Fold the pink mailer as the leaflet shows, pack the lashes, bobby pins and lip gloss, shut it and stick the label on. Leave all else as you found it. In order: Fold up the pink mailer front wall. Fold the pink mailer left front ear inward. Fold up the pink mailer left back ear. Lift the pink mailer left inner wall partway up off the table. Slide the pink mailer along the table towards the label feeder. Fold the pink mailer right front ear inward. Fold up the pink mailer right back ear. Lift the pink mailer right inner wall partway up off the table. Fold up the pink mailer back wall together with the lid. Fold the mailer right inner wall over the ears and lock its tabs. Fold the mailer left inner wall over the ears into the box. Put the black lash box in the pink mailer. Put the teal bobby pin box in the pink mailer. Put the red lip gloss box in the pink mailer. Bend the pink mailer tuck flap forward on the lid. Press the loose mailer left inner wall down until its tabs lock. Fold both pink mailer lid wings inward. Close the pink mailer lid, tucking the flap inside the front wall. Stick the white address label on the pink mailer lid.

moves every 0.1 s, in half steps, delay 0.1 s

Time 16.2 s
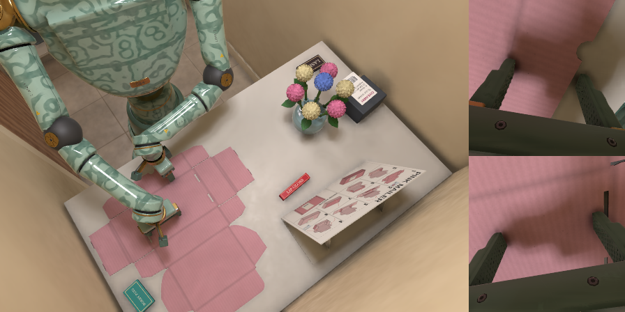C569 R442788305500600499419500442099e390709348 L441788348504600496435506576071e488727402

L512504481485498510500
L513502483478498518500
L511502485474500522500
L511502485477502519500
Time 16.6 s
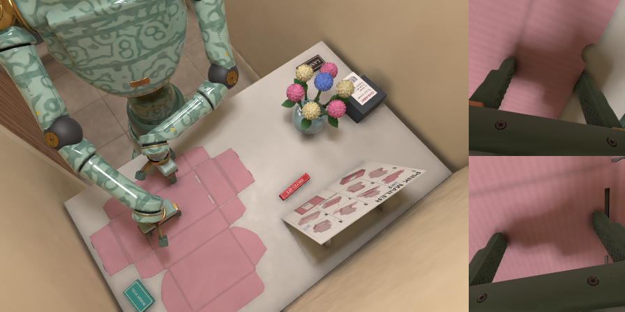C569 R442788305500600499419500442099e390709348 L442787346493599487435505576072e496728407

L511502485481504515500
L509502487482504513500
L509502487483506512500
L506502484485516508500
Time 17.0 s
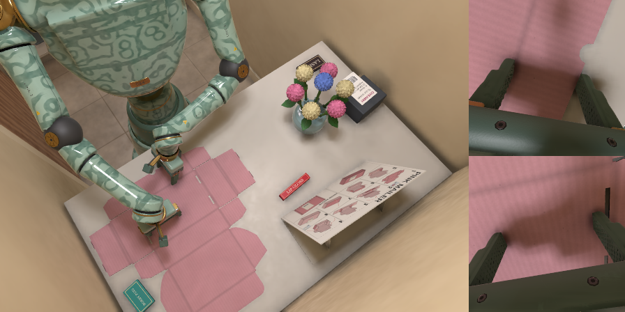C569 R442788305500600499419500442099e390709348 L442787345479595477437505577072e502729412

L504500481485528505500
L502498483480528495500
L504494487474520487500
L507496487478510488500
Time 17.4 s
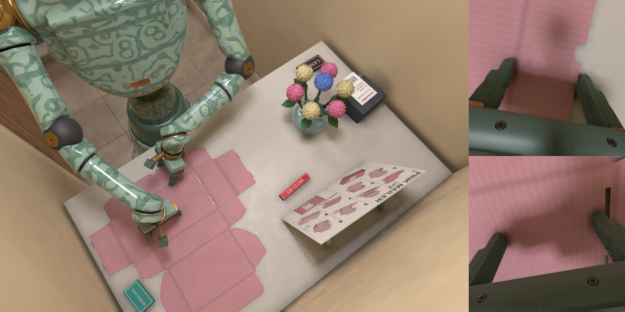C569 R442788305500600499419500442099e390709348 L441786345472592473449510586072e504728413

hold
hold
L509502487496500496500
L509500487
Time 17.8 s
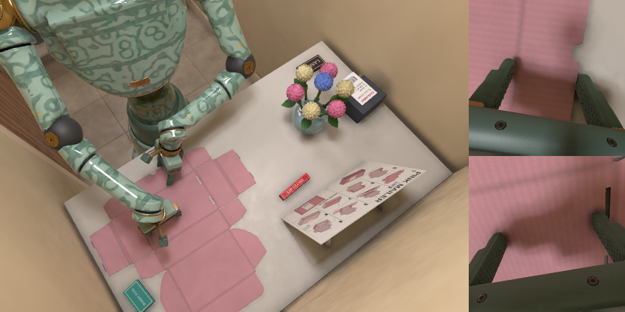C569 R442788305500600499419500442099e390709348 L441785345474591467454518587072e505729414

L509498487
L509496487
hold
L508498488
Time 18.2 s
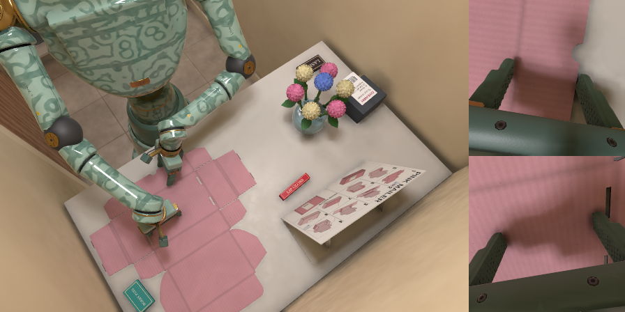C569 R443788305500600499419500442099e390709348 L441785344475591467454518587072e505729414

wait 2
L509496487
L509492487
L508490486
L508490486
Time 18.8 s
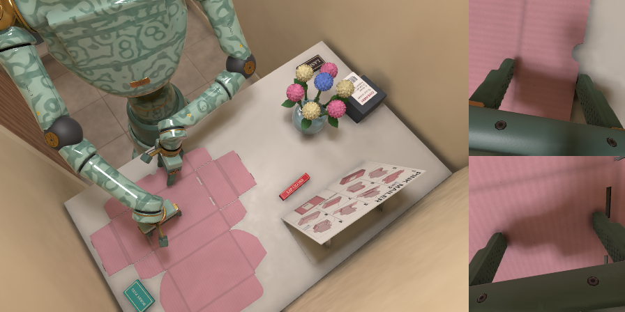C569 R443788305500600499418500442099e390709348 L442784344475591467454519587072e505728414

hold
hold
hold
L507488487486506492500
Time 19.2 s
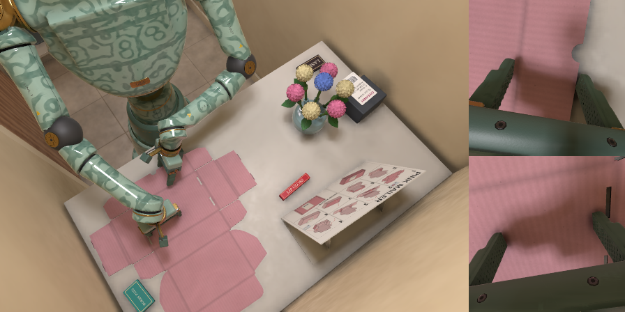C569 R443788305500600499418500442099e390709348 L442784344475591467454519587072e505728413

L504480487477512484500
L502478489475506474500
L503482491479498470500
L500486497483492468500
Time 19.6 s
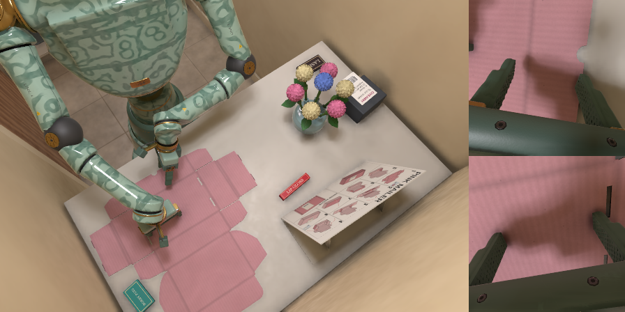C569 R443788305500600500419500442099e390709348 L442780343485589457461535585070e505729414

L500488497487488467500
L500490497492484465500
L500494497496482466500
L501496496502480469500e434508486
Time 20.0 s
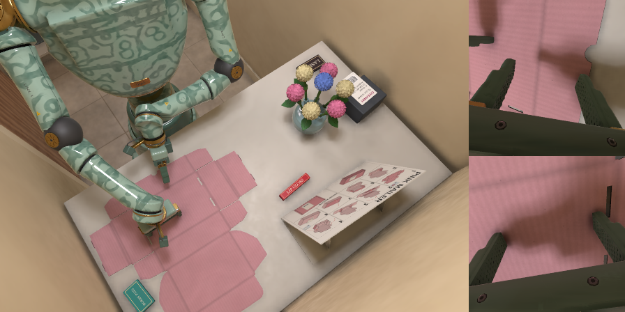C569 R443788305500600499419500442099e390709348 L442778343510586449465551579070e496732414

L501496496506480473500
L501496496508480477500
L501498499506484481500
L504498498505486486500
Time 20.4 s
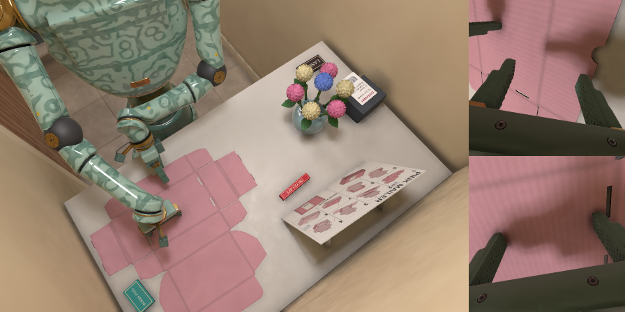C569 R443788305500600499419500442099e390709348 L442777342533583455464555575070e482733411

L506500497504484487500
L507498495502478489500
L507496495501474493495e463492490
L510494495499488504500e504496493
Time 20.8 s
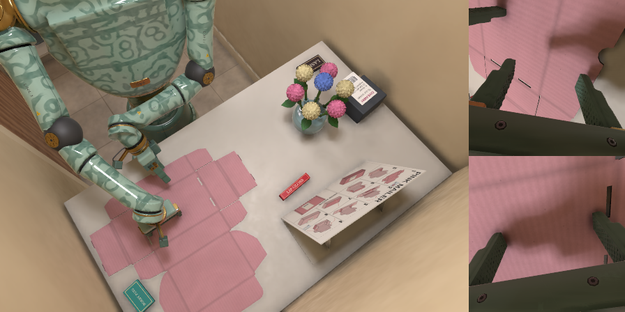C569 R443788305500600499419500442099e390709348 L443776342545581463459556571070e473733410

L515492492498508517495
L521490492498516526500
L522486493498516526500
L515490495498510517500
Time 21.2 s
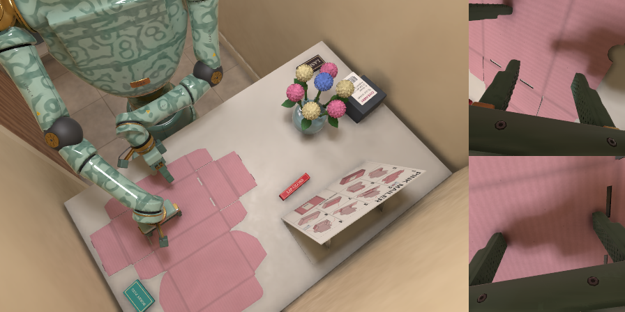C569 R443788305500600499419500442099e390709348 L447774341534585460454552572060e480733410

hold
hold
hold
R493520505 L515492514509498508500
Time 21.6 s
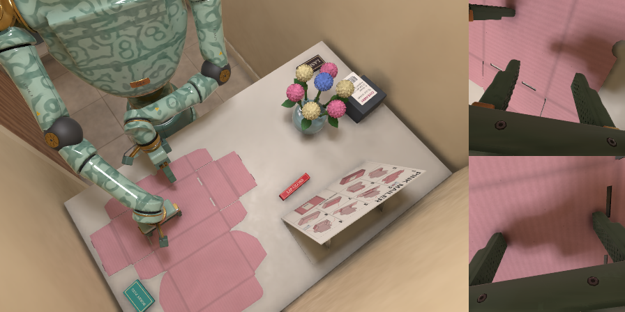C569 R443788305500600499419500442099e390709348 L448773341528586458454550573060e486733411

R493516507 L528484531518496516500
R487516517 L536482541522494520500
R480516528 L533482541523494519500
R469516542 L533482541523494519500
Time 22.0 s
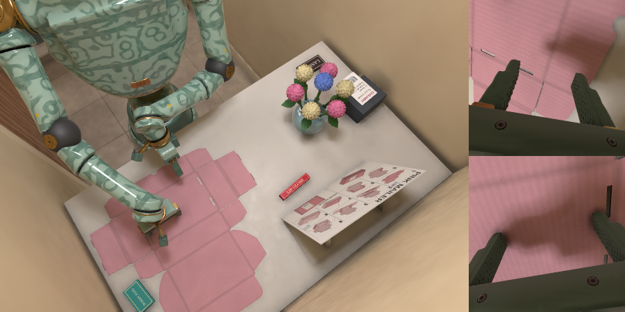C569 R442788306500600499419500442100e388710348 L454770347519593469447536577060e488735416

R462516555 L531482540522494518500e501508525
R461514560 L519488526515494511500e501504514
R460514561 Le497502503
R458514560e441520511
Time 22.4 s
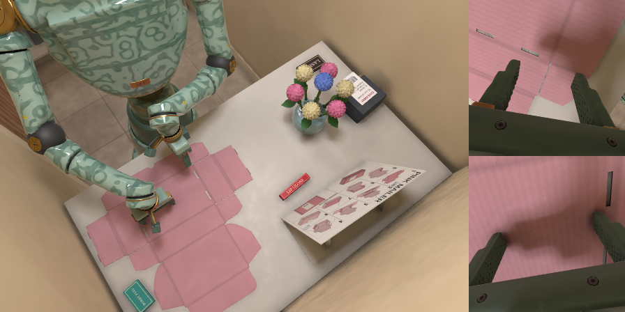C569 R436788315501600499419500441100e375716349 L459767353510598482441521578060e489736421

R460514558e447516511 L500502500
R467514551
R476514541
R484514526
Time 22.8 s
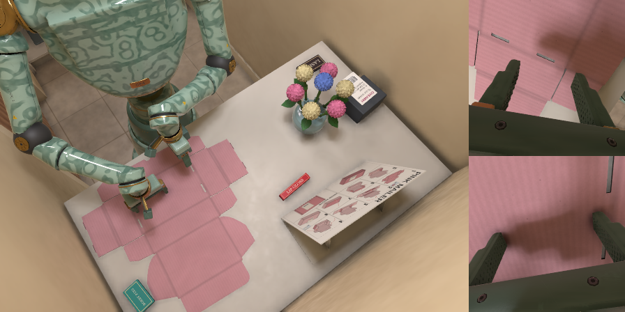C569 R430788325501600499419500441100e364719351 L459767353511598482441521578060e489736421

hold
hold
hold
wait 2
L497498503
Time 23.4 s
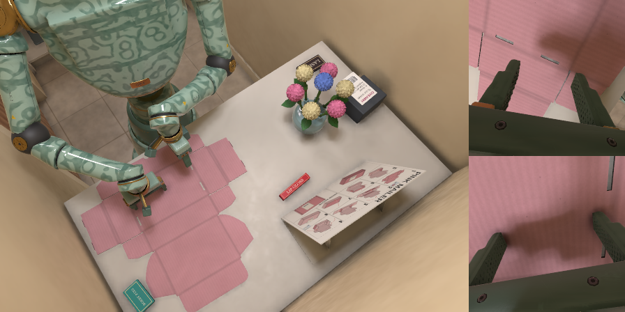C569 R429788326500600499419500441100e362719351 L459767353511598482441521578060e489736421

L496498504
hold
hold
hold
R508496483501506501500
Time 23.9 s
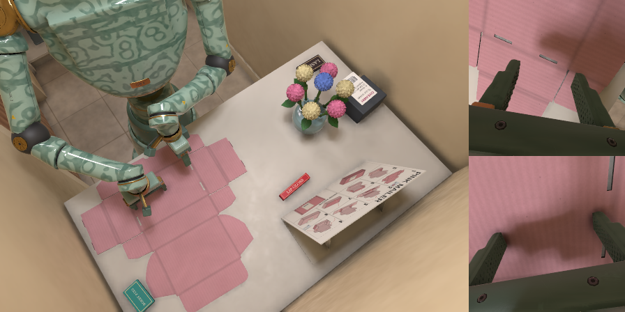C569 R429788326500600499419500441100e362719351 L458767354511598482441521578060e489736422

R521482460501512501500
R536488435500514500500
R538506432500514500500
R525518458
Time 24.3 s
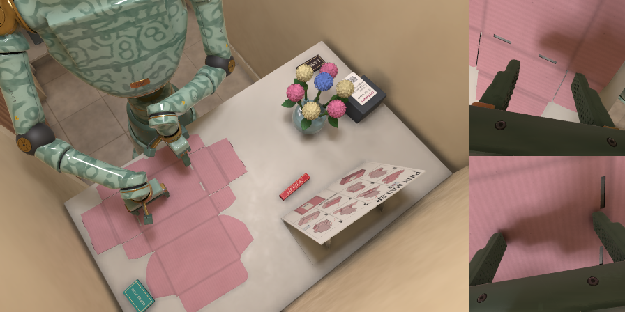C569 R434786317499600500415500448100e373716349 L458767354511598482441521578060e489737422

R509518487
R495514509
R488514525500498500500
R482514543500494500500
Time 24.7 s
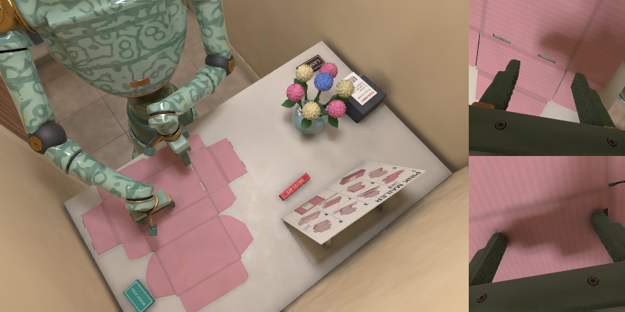C569 R436788314500600500413500450100e375715349 L458767354511598482441521578060e489736422

R477514557501492501500
R477514555501494501500
R482514543501496501500
R488514527
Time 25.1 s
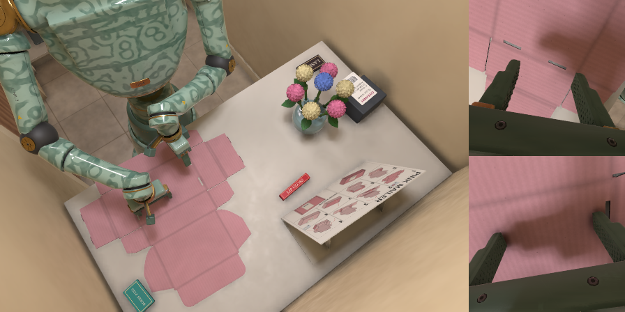C569 R433788322500600499415500447100e368719351 L458767354511598482441521578060e489736422

hold
hold
hold
hold
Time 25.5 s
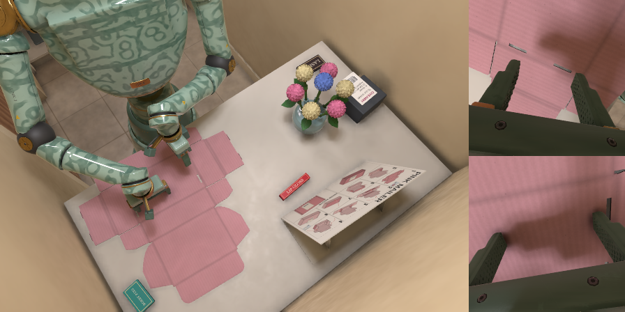C569 R432788324500600499416500446100e366719351 L458767354511598482441521578060e489736422

R497514503 L501500496 B499500500
R500514500 L504500493 B496500499
R504514493501498501500 L507500487 B493500498
R505514488 L509500484500498500500 B490501497
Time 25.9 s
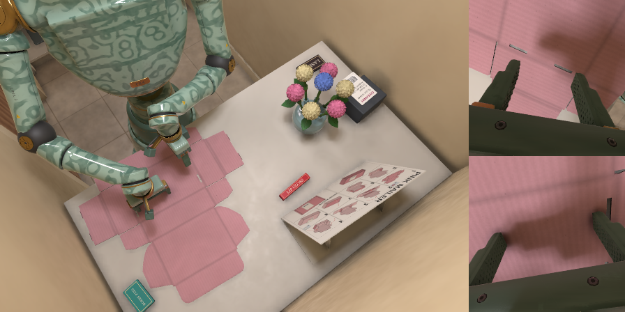C569 R432788324500600499416500446100e366719352 L458767354511598482441521578060e489736422

R508514486 L512498478 B488501496
R511514483501498501500 L515498475500498500500 B487501496
R512514481501496501500 L512500475 B486500496
R512514478 L513500474500498500500 B485500496
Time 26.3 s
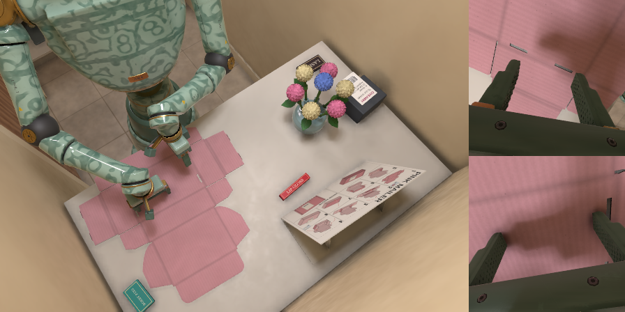C569 R432788324500600500416500446100e369718356 L458767354511598482441521578060e488735422

R513514477 L516500474 B484501495
R512514478 L515500473500498500500 B485501495
R511514483500498500500 L513500477 B486501496
R509516484 L512500478 B488500497
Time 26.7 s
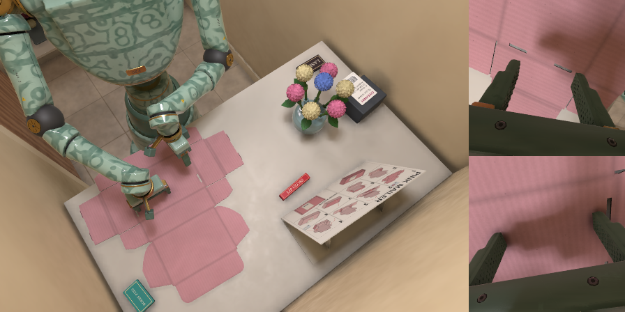C569 R432788324500600499416500446100e373714362 L458767354511598482441521578060e487733424

R508514488501498501500 L509498481500498500500 B490500497
R505514494 L507500487 B492500497
R501516499 L504500490
R497514503
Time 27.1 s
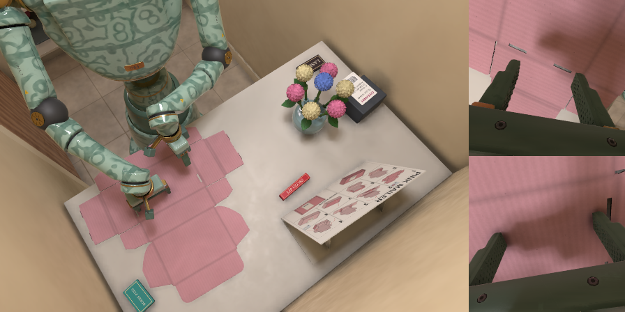C569 R432788324500600500416500446100e375713365 L458767354511598483441520578060e486732424

hold
hold
hold
R500508500500500500500 L473504529493504496500
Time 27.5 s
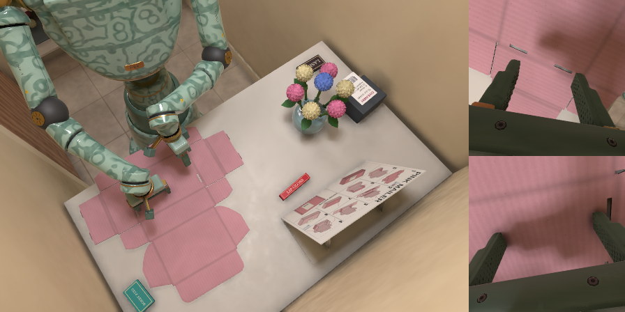C569 R432788324500600500416500446100e376712365 L458767354511598482441521578060e486732424

R500514500 L447508557485508489497
R496516507 L434510575483510487500
R491516513 L434514575483510487500
R487516520 L435518568483510487500
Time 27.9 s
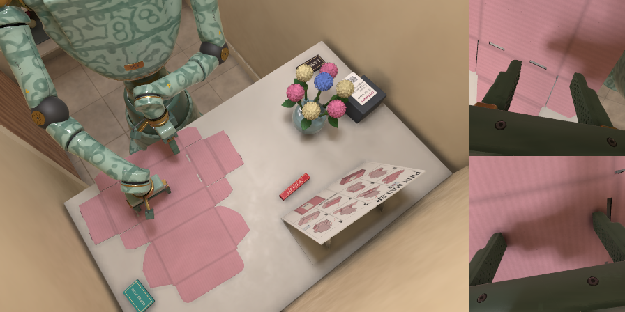C569 R432788324500600499416500446100e376712365 L448768365517594472447533578057e484736432

R485516522 L432526562483508487500
R488516519 L435546541485508489500
L447564513491506492500e490496485
L470550497497504497497
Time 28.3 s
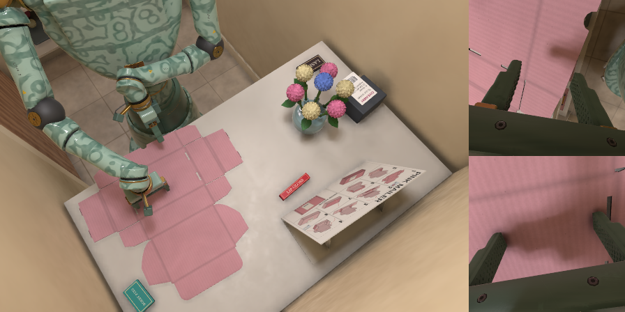C569 R431788327500600499416500446100e373714366 L435776376523589460455546577057e480738440

L491520495500500500500
hold
hold
hold
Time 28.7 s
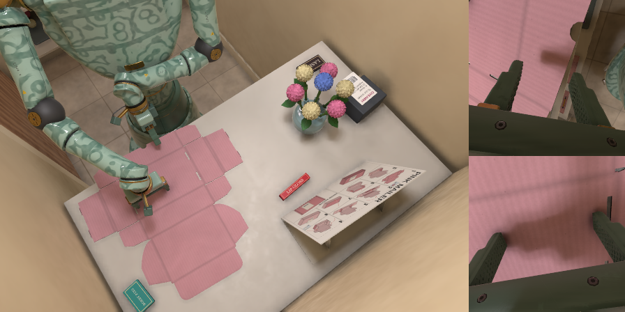C569 R431788327500600499416500446100e372714366 L432781375523588459456547577054e479738437

hold
R493516507
L500504500
R496516504 L501522499
R497516503 L504538496
L507536490
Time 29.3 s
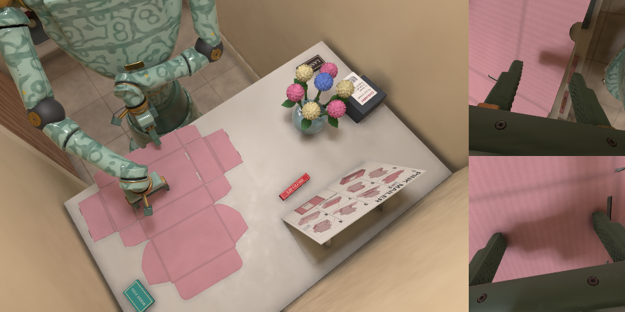C569 R431788327500600499416500446100e373714366 L432782375523588459456547577054e480738437

L508524486
L508512486
L508500486500502500500
L505490488
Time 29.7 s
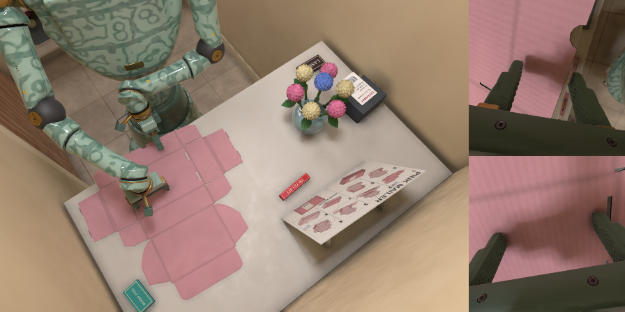C569 R431788327500600500416500446100e373714366 L434788373524588459456547577054e481737435

L504482493
L505480491
L508478486
L511472480
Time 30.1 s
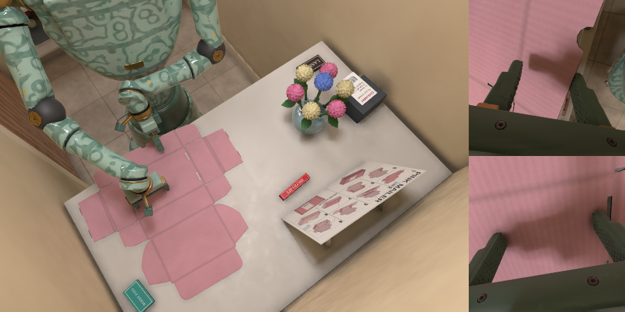C569 R431788327500600500416500446100e373714366 L434785372523588459457547577055e482737434

L512466475
L515458473e505494486
L516458471e505494483
R496516504 L512470475
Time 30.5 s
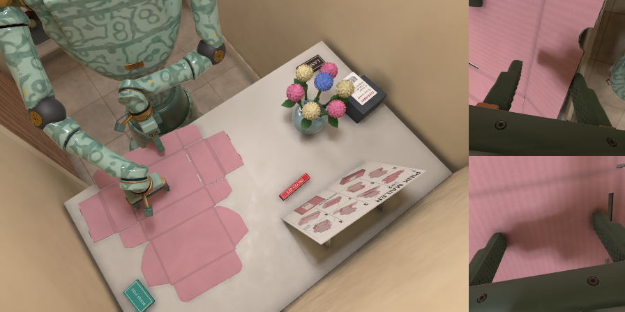C569 R431788326500600499416500446100e373714366 L436779369523589460457546578055e482736433

hold
hold
hold
R496520504 L536486490497500500495
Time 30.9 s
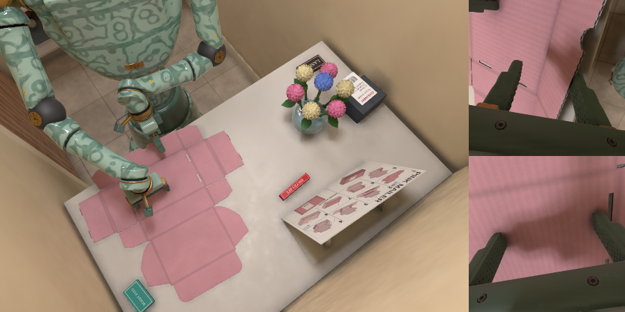C569 R431788326500600499416500446100e373714366 L438775367523589460457546578055e482736432

R496522504 L566474482
L567478466
L549490450499500499500
L539502438
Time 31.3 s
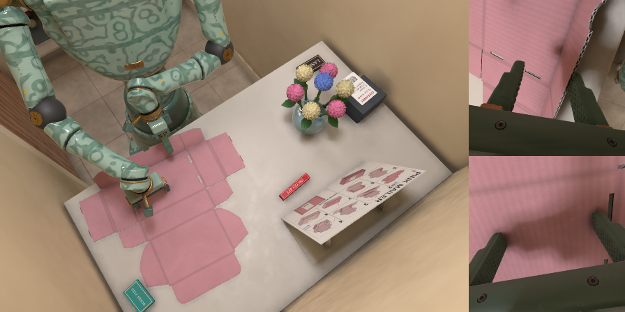C569 R432788326500600499416500446099e374714366 L446772364522589459457546577051e489734432

L537512436
L536524441e520476464
L532530448
L524532459
